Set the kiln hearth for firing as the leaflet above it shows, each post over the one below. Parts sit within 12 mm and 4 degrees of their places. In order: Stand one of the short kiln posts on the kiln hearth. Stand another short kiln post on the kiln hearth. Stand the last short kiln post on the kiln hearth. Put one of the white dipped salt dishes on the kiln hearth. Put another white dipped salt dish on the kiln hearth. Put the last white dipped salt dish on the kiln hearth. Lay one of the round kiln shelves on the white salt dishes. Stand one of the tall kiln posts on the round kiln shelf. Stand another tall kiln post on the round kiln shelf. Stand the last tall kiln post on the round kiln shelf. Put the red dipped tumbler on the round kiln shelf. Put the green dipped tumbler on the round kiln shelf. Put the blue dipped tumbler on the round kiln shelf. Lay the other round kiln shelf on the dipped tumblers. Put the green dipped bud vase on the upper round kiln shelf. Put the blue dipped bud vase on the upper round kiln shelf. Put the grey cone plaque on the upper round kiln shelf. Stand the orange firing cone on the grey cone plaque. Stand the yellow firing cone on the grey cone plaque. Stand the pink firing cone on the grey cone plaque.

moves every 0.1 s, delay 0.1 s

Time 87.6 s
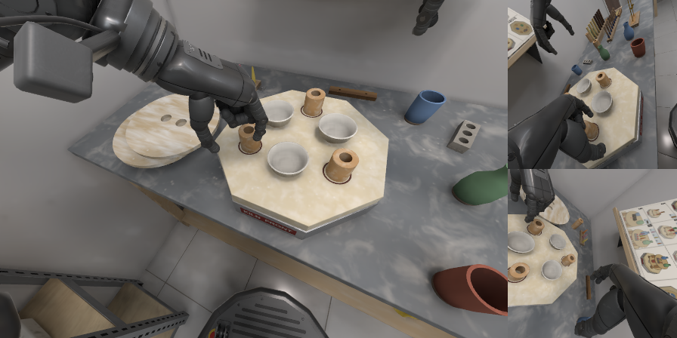C556 R558520310521597515442500581083t515497624i524596626m507596626r490540566l479539560e616504236 L484547298500600500404500472032t515485625i515419626m506457574r490459565l479461559e389522282

L451509528500517500500t500501500i500502500
L455510532500517500500t500496499i500506499m500500499r500500499l500500499
L457512536500516501500t500498500i500504500m500500501r500500501l500500501
L460513538501516501500t500496500
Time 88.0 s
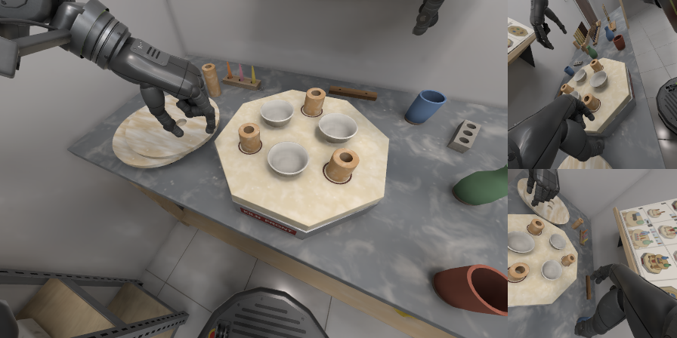C556 R558520310521597515442500581083t515497624i524596626m507596626r490540566l479539560e616504236 L464551309501600499400501494022t515480624i515428625m506457573r490459565l479461559e379531274

L462514540501516501500i500501500m500500501l500500501e505507507
L465514541501516500500t500493499i500507499m500499498r500500499l500499498e510505512
L466515543501516500500t500499500i500502500m500499500r500501500l500500499e515503516
L469516542501516501500i500499500
